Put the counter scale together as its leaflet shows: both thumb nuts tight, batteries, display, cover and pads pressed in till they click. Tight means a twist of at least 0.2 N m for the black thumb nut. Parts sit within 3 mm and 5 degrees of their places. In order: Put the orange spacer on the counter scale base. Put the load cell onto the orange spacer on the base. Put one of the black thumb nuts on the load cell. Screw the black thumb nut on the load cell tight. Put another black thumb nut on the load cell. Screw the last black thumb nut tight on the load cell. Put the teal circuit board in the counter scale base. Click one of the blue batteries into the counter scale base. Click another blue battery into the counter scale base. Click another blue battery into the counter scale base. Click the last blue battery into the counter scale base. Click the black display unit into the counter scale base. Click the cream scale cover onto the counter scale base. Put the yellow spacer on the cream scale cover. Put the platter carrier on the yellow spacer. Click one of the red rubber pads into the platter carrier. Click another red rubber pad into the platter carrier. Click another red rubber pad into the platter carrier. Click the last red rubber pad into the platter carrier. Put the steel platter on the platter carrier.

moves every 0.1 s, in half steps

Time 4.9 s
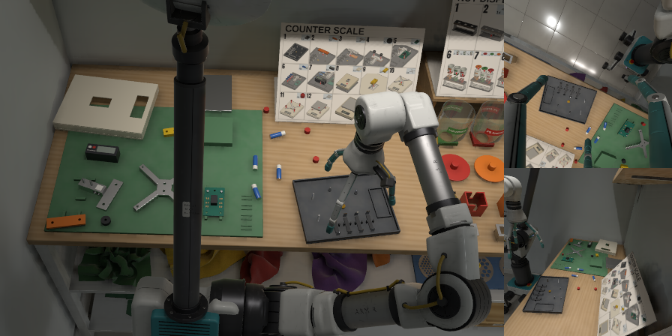C554 R572775436500600500400500504175t500404700i583548700m417548700e602733357

R498498498
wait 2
R496498499e506494503
R496500499e508488501
Re510480499
R498500498e510478497
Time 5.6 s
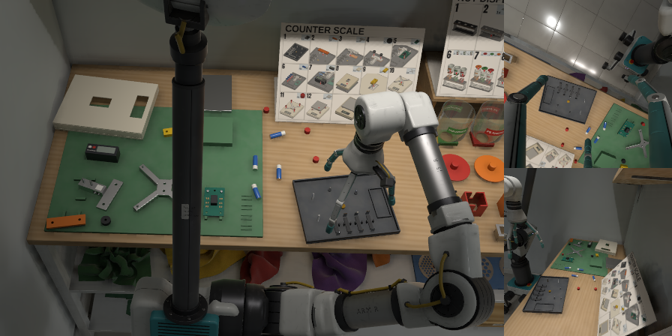C554 R572775436500600500400500504175t500404700i583548700m417548700e603731356

Re510474497
Re512472498
Re513468496
Re513464496
Re513460496
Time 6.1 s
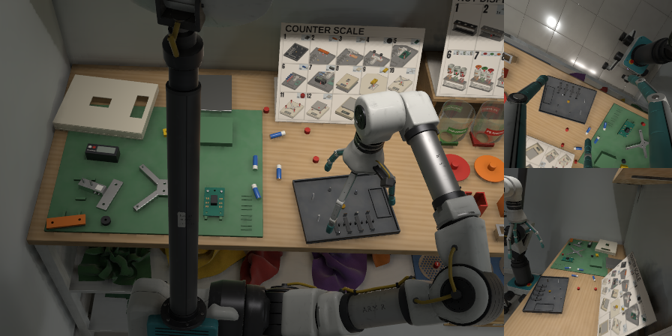C554 R572776436500600499400500504175t500404700i583548700m417548700e604723355

Re512458498
Re512458498
Re512460498
Re512460498
Re512460500
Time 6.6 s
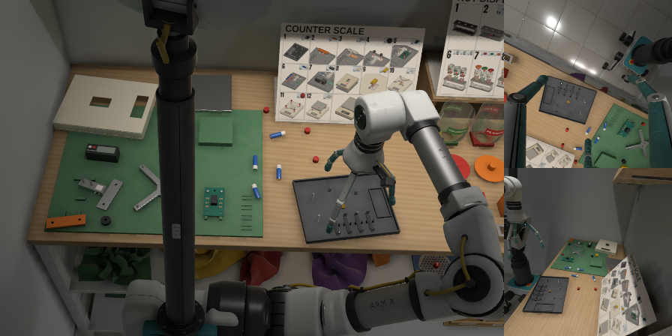C554 R572776436500600499400500504175t500404700i583548700m417548700e606713354

Re512460500
Re512460500
Re512460500
Re510460501
Re510462501
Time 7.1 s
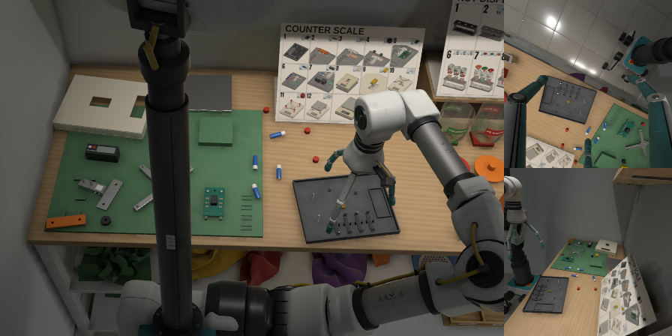C554 R572776436500600499400500504175t500404700i583548700m417548700e607703354

R498496498e510464501
Re510468501
Re510474501
R496496498e508480501
R496496498e508486501
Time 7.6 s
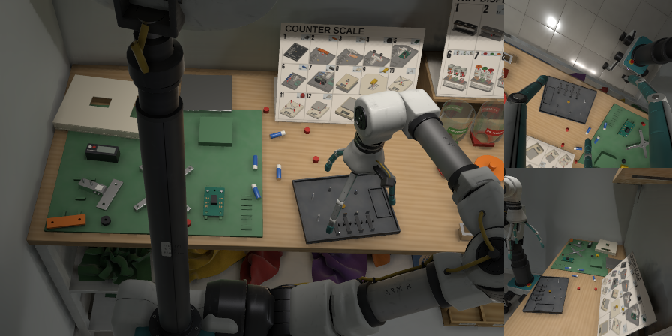C554 R572776436500600499400500504175t500404700i583548700m417548700e608694354

Re506492499
hold
hold
hold
hold
hold
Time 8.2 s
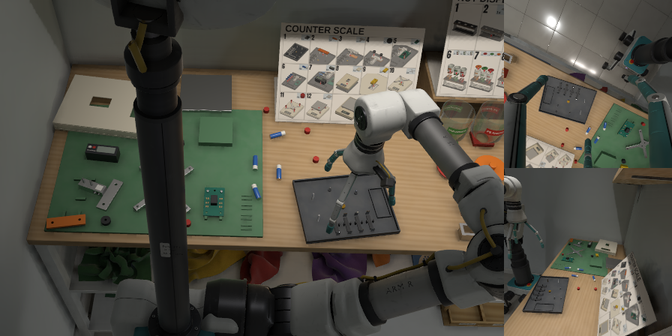C554 R572776436500600500400500504175t500404700i583548700m417548700e608693354

B500509500
B500523500
B500537500
B500542500
B500535500
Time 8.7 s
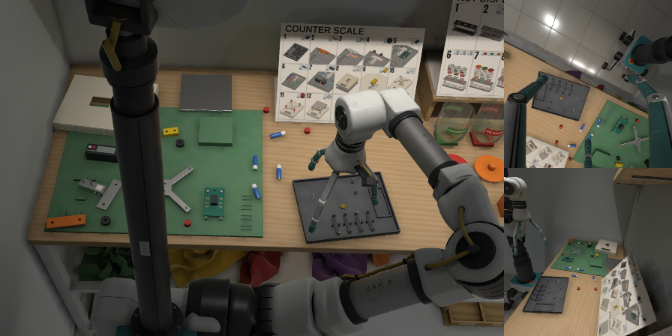C554 R559776436500600500400500504175t500404700i583548700m417548700e594691356

B500518500
hold
hold
hold
hold
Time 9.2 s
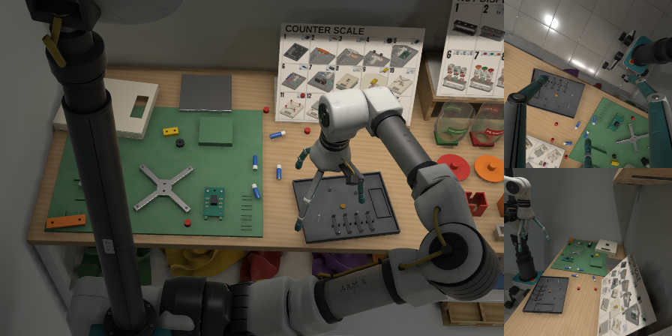C554 R556776436499600500400499504175t500404700i583548700m417548700e592694355

hold
hold
hold
hold
hold
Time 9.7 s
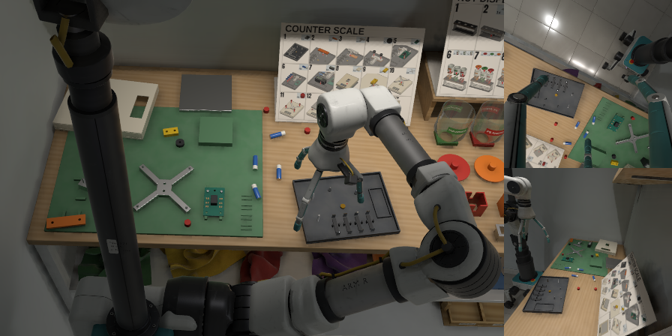C554 R554775436500600500400500504175t500404700i583548700m417548700e590693355

hold
R498498498
hold
R499500494500500502500
R501504492499500504500
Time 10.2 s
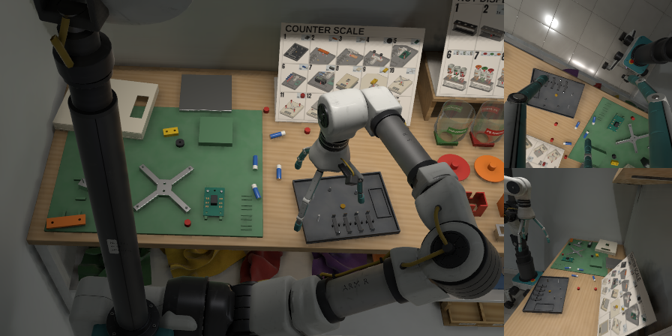C554 R554775436500600500400500504175t500404700i583548700m417548700e591693355

R502508488497500506500e523530493
R502512484497498508500e527538493
R502514482497498510500e534548490
R503518480497498512500e536556488
R501522476496498514500e538564489
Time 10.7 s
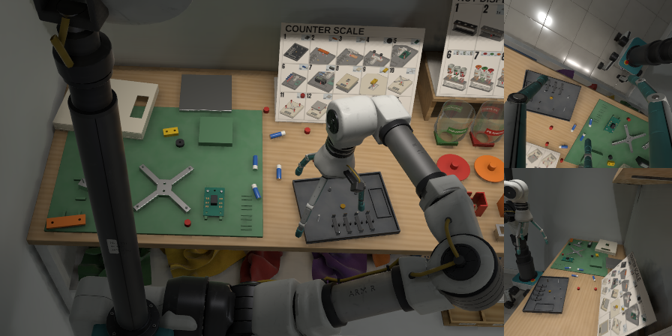C554 R555779433493600498400493503175t500404700i583548700m417548700e596700353

R497528475494496515500e541574491
R493530473494494517500e543584491
R489534472494492519500e543594495
R485538474493490521500e540602499
R477542475491488523500e540610503
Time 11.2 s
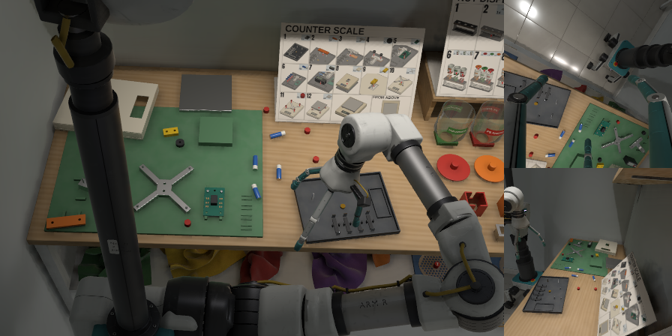C554 R553786427480598493402480499175t500404700i583548700m417548700e605718351

R471544474491484523500e535616510
R463546475493482523500e528622518
R455546476493478525500e523630523
R446544479493476525500e516634534
R439542490495474526500
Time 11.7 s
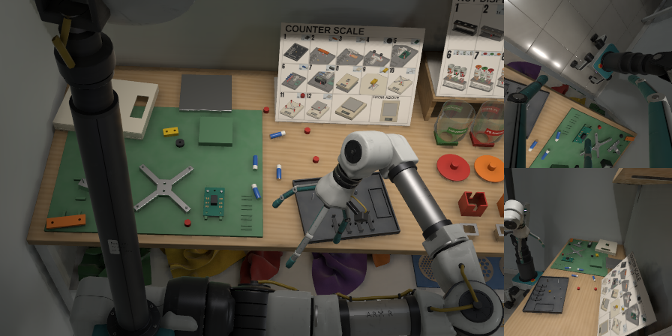C554 R545796421463592483409461488175t500404700i583548700m417548700e611745355

R425538519502482529500e497634552
R410532561512496536500e486628561
R397520596517508540500e478618566
R396512606520506537500e468608579
R408508591519492525500e463584586
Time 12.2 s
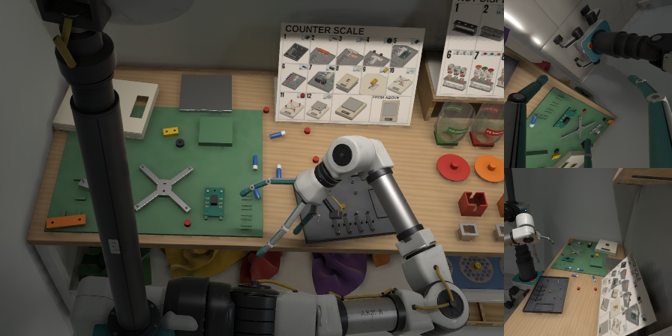C554 R527802432444582486421442480175t500404700i583548700m417548700e607774371

R420508573519480512500e460558592
R424506559518472504500e460536596
R422502555516468500500e455524603
R419496552517466496500e450510609
R415492550517466492500e446496610
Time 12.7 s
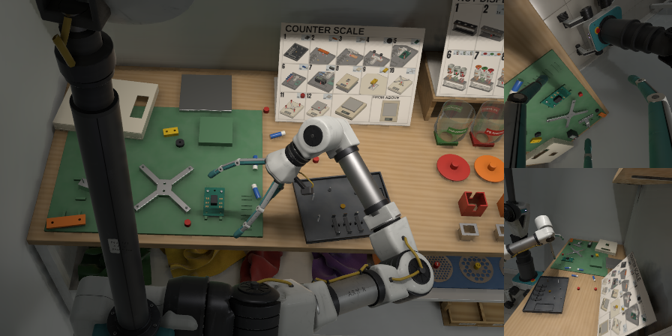C554 R507803449441579484432440458175t500404700i583548700m417548700e597783394

R416488546520466488500e444482608
R416486542520464484500e440470605
R421482538520464482500e437460601
R423480537519466480500e438448595
R429478533519468478500e439440585
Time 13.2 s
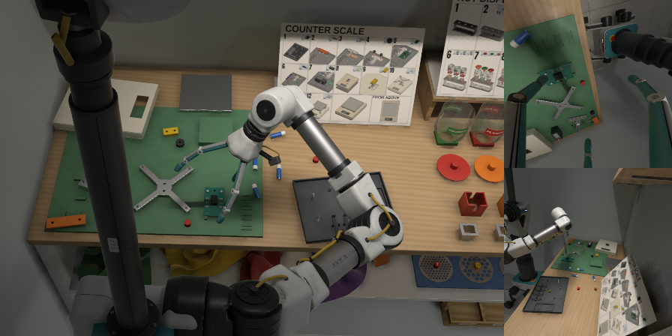C554 R492802457453586481440453435175t500404700i583548700m417548700e582777418

R436478530519470476500e438434577
R442478527519472474500e441430567
R449478524519474474500e442430559
R455478524519478474500e443432551
R461476521519480474500e448434542
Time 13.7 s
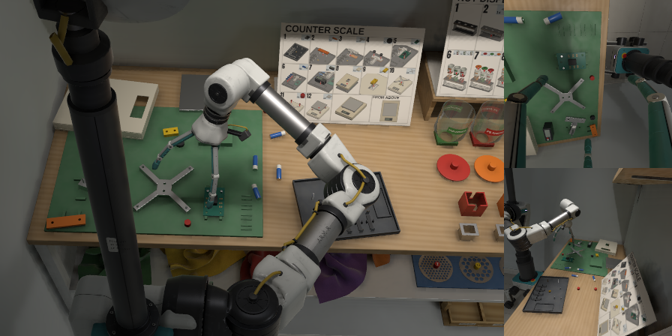C554 R480798465475596486451476416175t500404700i583548700m417548700e568762433

R467476520517482476500e451436534
R472478517515484478500e456440529
R478480515513486479500e459446523
R482482514512488481500e468454516
R484482512512490485500e474460511
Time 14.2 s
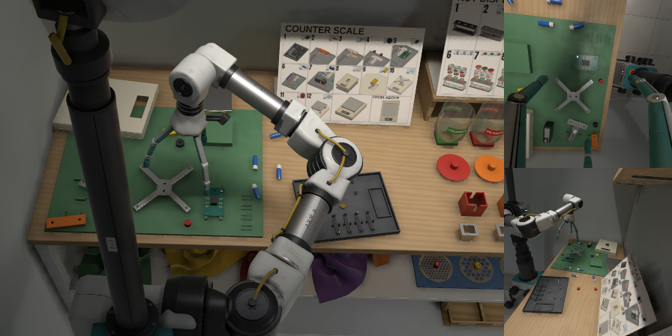C554 R475794470493600495459493409175t500404700i583548700m417548700e558748440

R489486509510494487500e481470508
R491490505505496491500e485478506
R494492503503498494500
R496494501502498496500
hold
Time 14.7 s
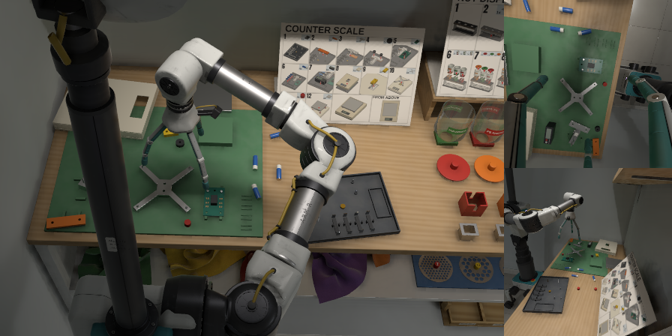C554 R474792472499600499462499408175t500404700i583548700m417548700e554743441

R498498498
hold
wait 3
R496496498
R495496495
hold
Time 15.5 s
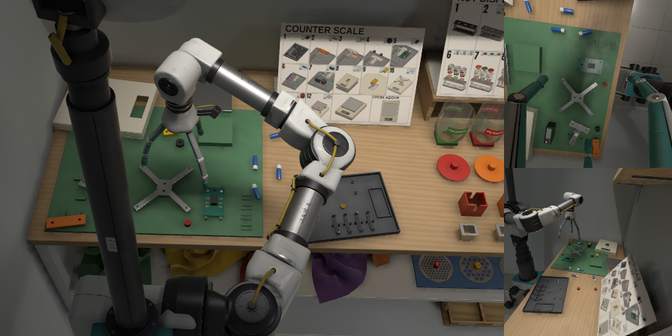C554 R474792471500600500462500407175t500404700i583548700m417548700e554743442

hold
hold
R494498497
R483504494500496500500t500506500i495497500m505497500e494490501
R465510488500494500500t500512500i490494500m510494500e485482504
R442518481500488500500t500512500i490494500m510494500e466484512
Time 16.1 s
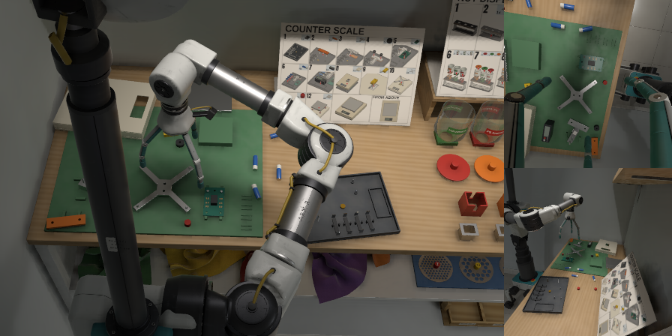C554 R471793470500600500464500407160t500414700i575543700m425543700e553741442

R421528474500484500500t500511500i491495500m509495500
R399536469500480500500t500511500i490495500m510495500
R384544463500476500500t500511500i491495500m509495500
R370548459500474500500t500511500i491495500m509495500
R362552456500472500500t500511500i491494500m509494500
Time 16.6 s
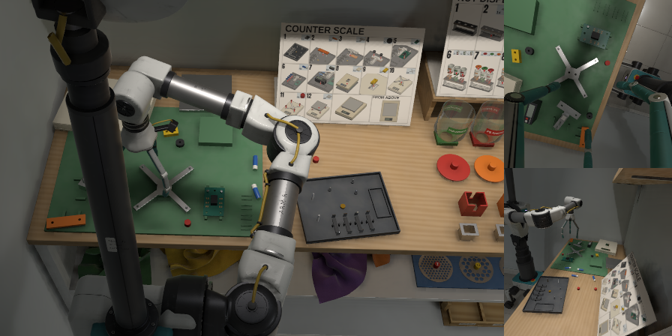C554 R448802463501600500480500402125t500432700i560535700m440535700e536743448

R358552456500472502500t500511500i490494500m509494500
R359552454502472502500t500511500i490494500m510494500
R361552454502472502500t500511500i490494500m510495500
R362552456502472502500t500511500i490494500m510495500
R366548457500472502500t500512500i490494500m510494500
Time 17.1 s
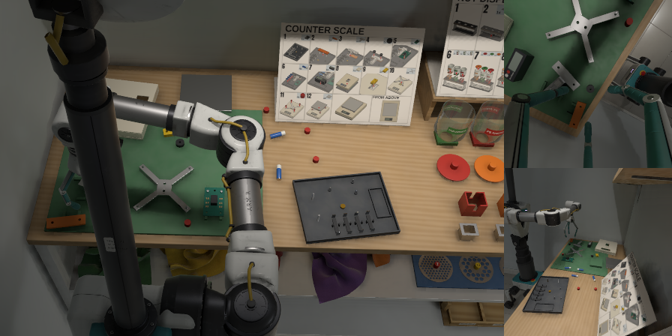C554 R417814454500600500502500400087t500451700i544525700m456526700e508748450

R374548460500474502500t500512500i490494500m510494500
R392544464502478500500t500512500i489494500m510494500
R413542471502482502500t500512500i489494500m511494500
R442540479502488502500t500513500i489494500m511494500
R465538488500492502500t500513500i489494500m511494500
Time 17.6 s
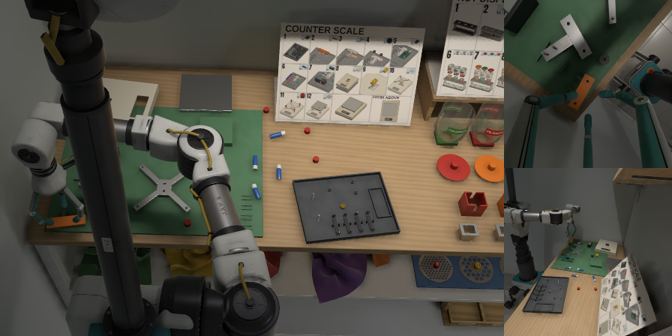C554 R398823447500600499515499401051t500470700i528516700m471517700e487753446

R484526496t500513500i489494500m511494500
Rt500513500i489494500m511493500
R500502498t500506500i489494500m511493500
Rt500505500i495497500m505497500
Rt500502499m501499499
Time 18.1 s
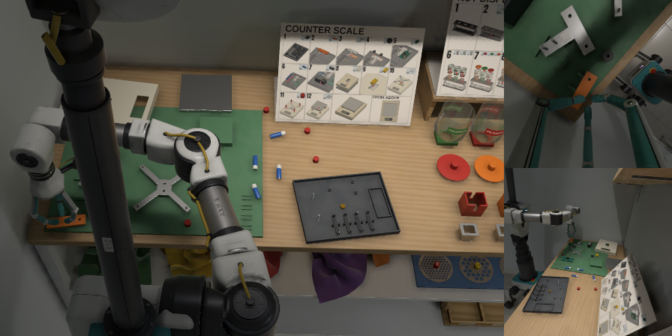C554 R396826447500600499517499401014t500487700i512507700m487507700e485755446

Rt500507498i494496498m506497498
Rt500501500i498499500m503499500
Rt500502499i495497498m504498499
R502498498t500497501i502501501m499500501
hold
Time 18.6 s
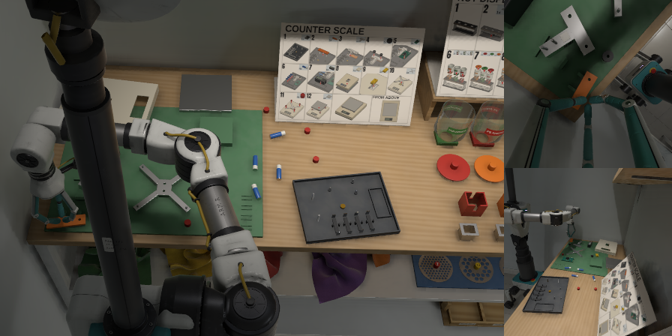C554 R396826447500600499517499401008t500490699i509505699m491505699e486755446

Rt500498501i502501501
hold
hold
Rt500488500i502501500m499501500
Rt500487500
Rt500486500m499501500
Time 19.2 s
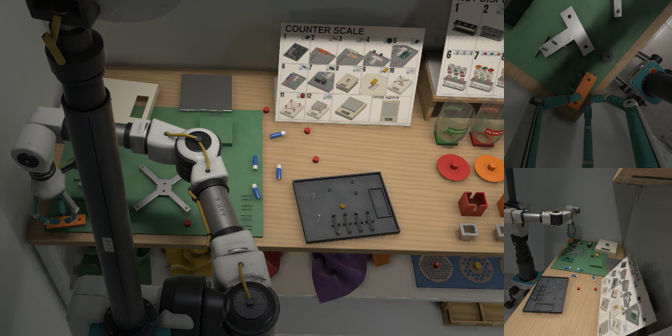C554 R397826447500600499517499401020t500477700i511507700m489506700e486755446

Rt500485500
Rt500484500
Rt500486500
hold
hold
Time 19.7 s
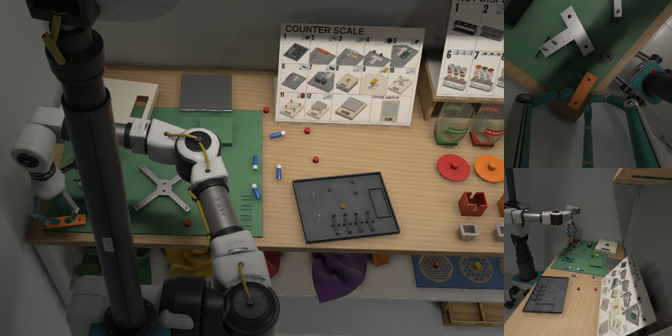C554 R397826447500600499517499401034t500456700i512507700m489506700e486755446

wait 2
R500514498
R500530498502500500500
R500544498
R498546498
R500538498
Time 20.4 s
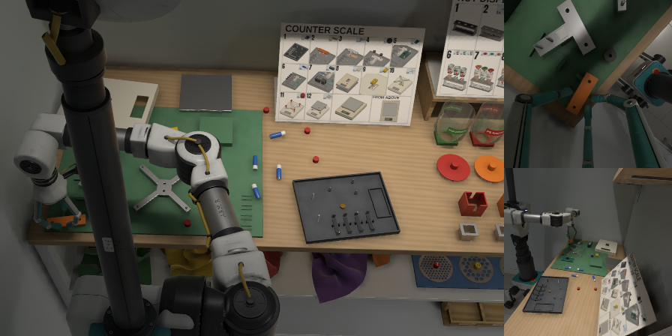C554 R397832447500600500517500401034t500456700i512507700m489506700e486758446

R500528498
R500514500
hold
Rt500499500
R500502498500500498500
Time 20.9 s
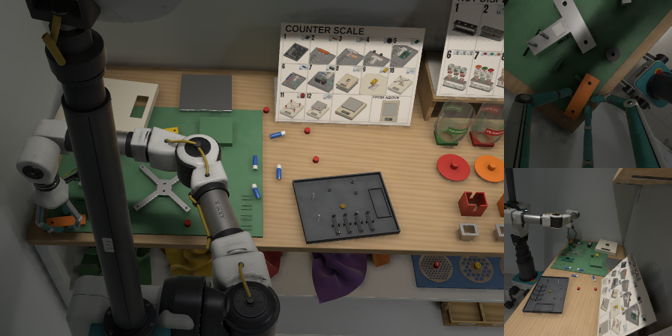C554 R397836447500600500517500401034t500456699i512507700m489506700e486760446

Rt500498500
Rt500497500
Rt500503500i497498500m503498500
Rt500505500i495497500m505497500
hold
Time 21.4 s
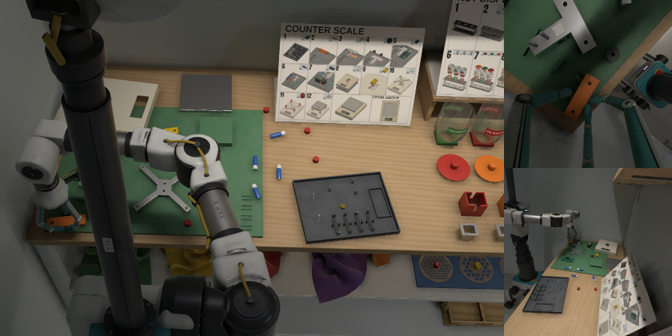C554 R397836447500600501517501401027t500457699i508504700m492504700e485759446

Rt500505501i495497500m505497500
Rt500505501i495497500m505497500
Rt500505500
Rt500506499
Rt500506500
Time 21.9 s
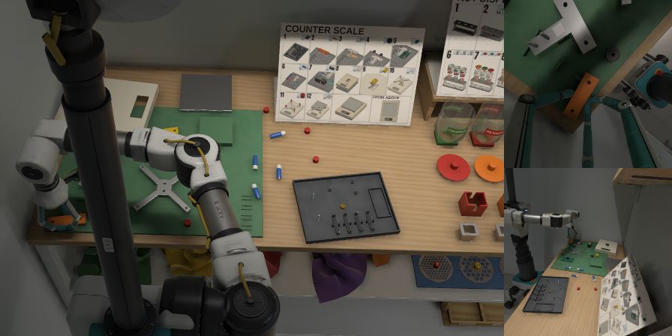C554 R397836447500600501517501401020t500462699i505502701m495502701e486759446

Rt500510498i486493493m514493493
Rt500519495i474485486m526485486
Rt500528492i464480479m536480479
Rm535480479
Rm535480479
Ri465480479
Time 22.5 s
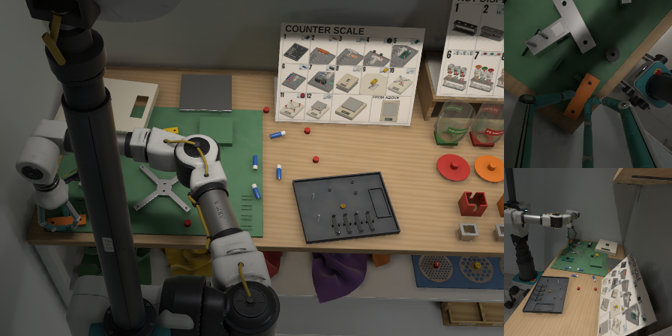C554 R397837447500600500517500401016t500465698i504502700m497502700e485760446

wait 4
R498496498
R498490498
R498482498
R500470498
R500460498
R500448498
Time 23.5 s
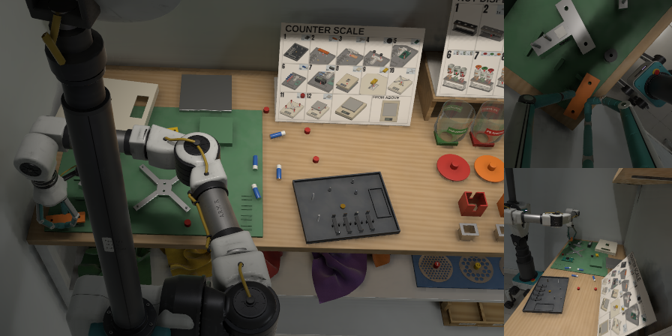C554 R397832447500600500517500401016t500465698i504502700m497502700e485757446

R500444498
R500444498
R498452498
R498468498
hold
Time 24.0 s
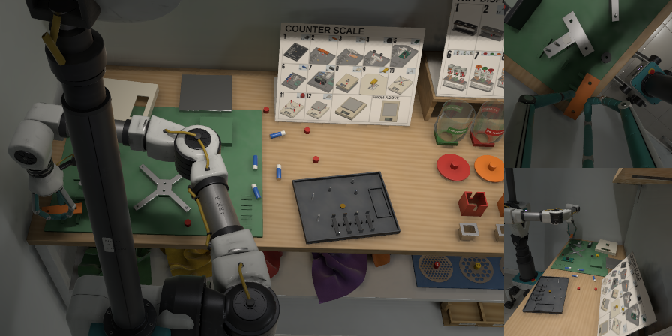C554 R397822447500600500517500401016t500465698i504502700m497502700e485752446

hold
hold
R518498500500496500500
R538498503500490500500
R566498506500484500500
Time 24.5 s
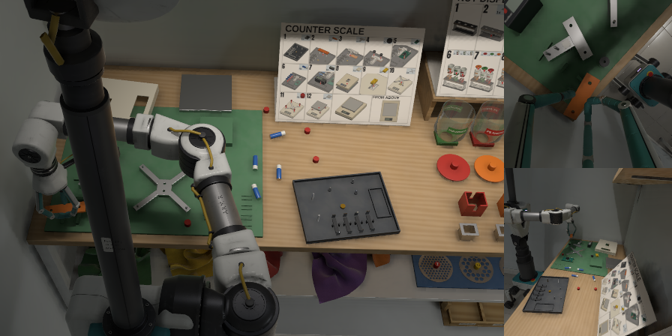C554 R400822447500600500520500402016t500465698i504502700m497502700e488752447

R586498507502478500500
R612498510502470500500
R633498513502464500500
R649498517500460500500
R657498516500460498500
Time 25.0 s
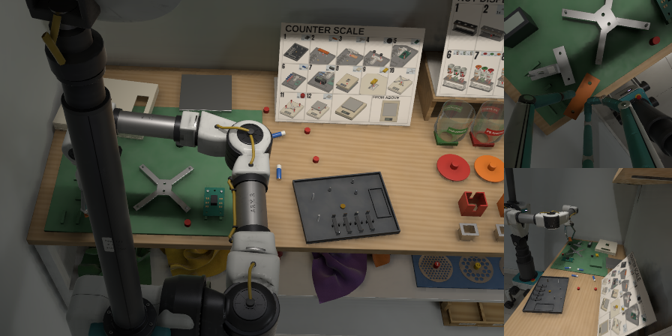C554 R427822451499600502544502410016t500465698i504502699m497502700e513752450

R661496516500458498500
R663496517500458498500
R663498517500456498500
R661498516500456498500
R661498516501456496500
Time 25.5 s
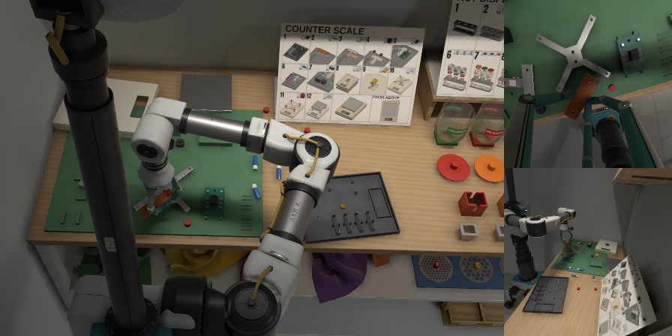C554 R463821455498600503570503429016t500465698i504502699m497502700e549752444

R661498516502458496500
R661498516502458496500
R661498516502458498500
R661496518500456498500
R661496518500456498500
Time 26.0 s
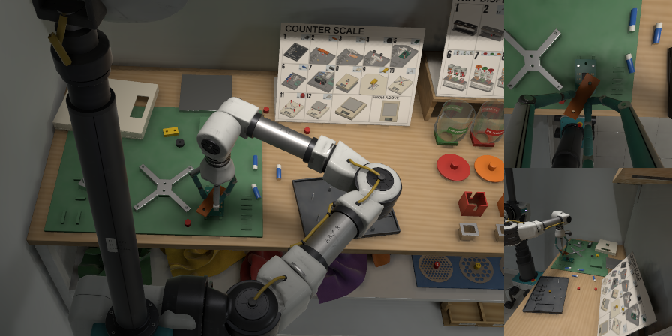C554 R499821460498600504589504455016t500465698i504502699m497502700e579753426

R661496518502456496500e601496388
R661498516502456496500
R661498516502456496500
R659498516502456496500
R659498518502458496500
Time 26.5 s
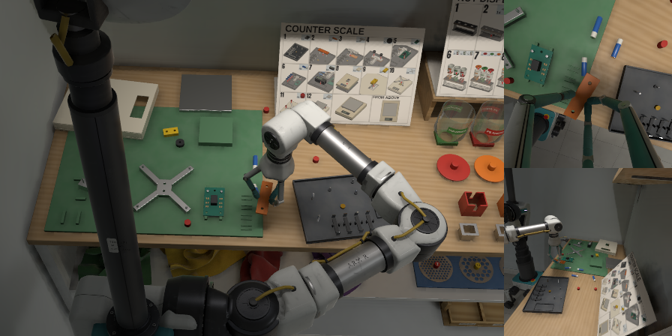C554 R531821464498600505599503483016t500465698i504502699m497502700e598753402

R655496516502458496500
R643496514502462498500
R625500512502466498500
R599512511502474498500
R574528507502480496500
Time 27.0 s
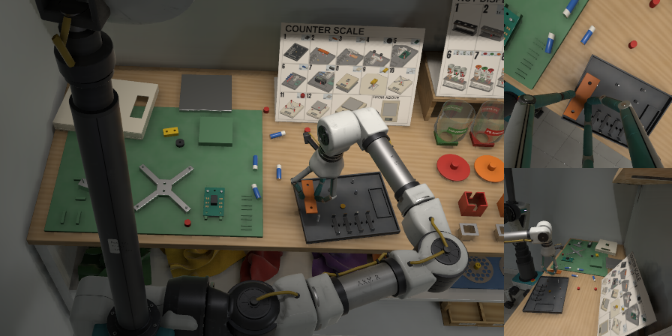C554 R562823468497600505599502512016t500465698i504502699m497502700e606754386

R544540504502488496500
R520542501500492498500
R506530499
hold
hold
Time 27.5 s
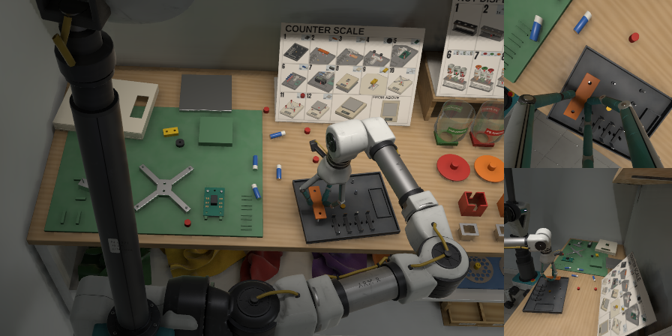C554 R567830469498600505599501516016t500465698i504502699m497502700e606755384

hold
hold
hold
R496496499
R494496499
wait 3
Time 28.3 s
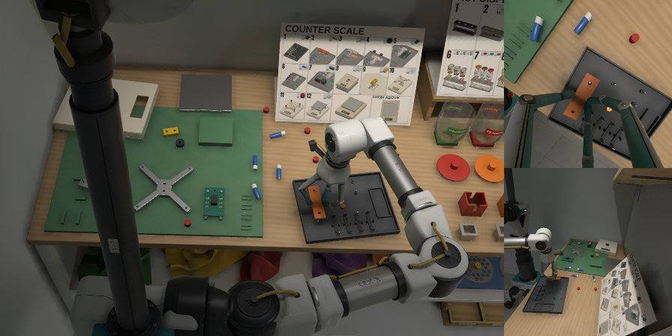C554 R567830469498600506599501516016t500465698i503502699m497502700e606755384

R496500499499500496500e497494512
R496504499495500493500
R496508499
R498510498496500498500
R498508498
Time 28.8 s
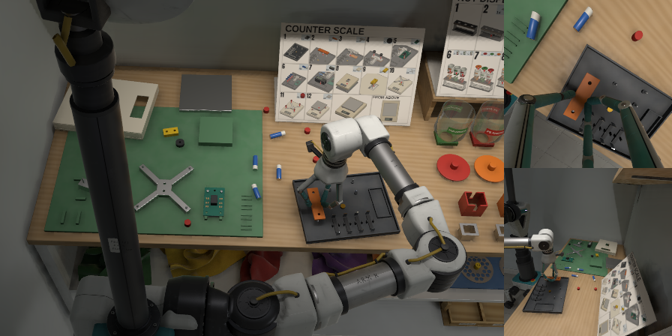C554 R566831469501600503599499516016t500465698i504502700m497502700e605755386

hold
hold
hold
hold
R498504500498500500500
R498512500494500499500
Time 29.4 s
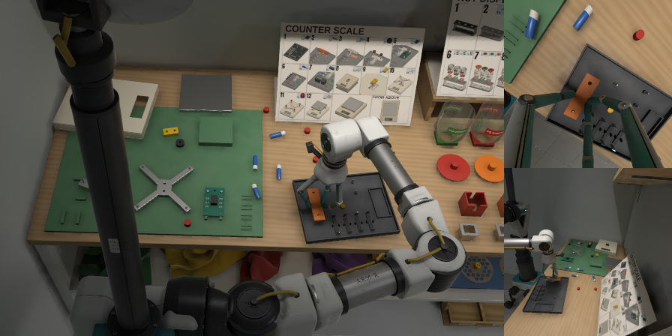C554 R567833469501600502599499517016t500465698i503502700m497502700e605755387

R498520500492500499500
R498522500
R498520500494500499500
R498518500494500499500
hold
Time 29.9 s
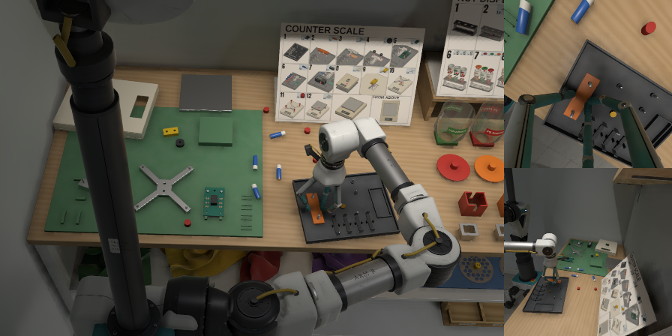C554 R567838469501600497599499517016t500465698i503502700m497502700e604756390

R496504499
hold
hold
Rt500492500i508505500m492504500
Rt500488500
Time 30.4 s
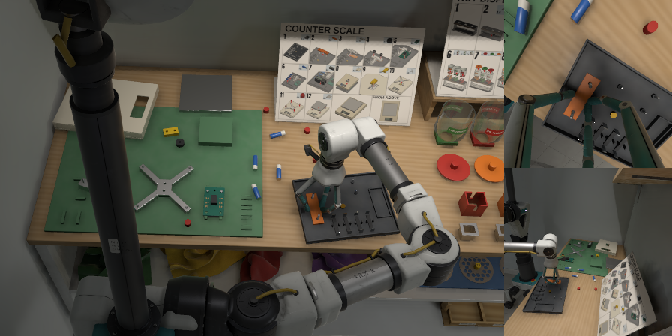C554 R567838469501600496599499517017t500464698i504502699m496502699e604757391

Rt500487500m493504500
Rt500496500i507503501m493504501
Rt500505500i509504502m493504501
Rt500509500i509504502m497502500
Rt500506500i508503503
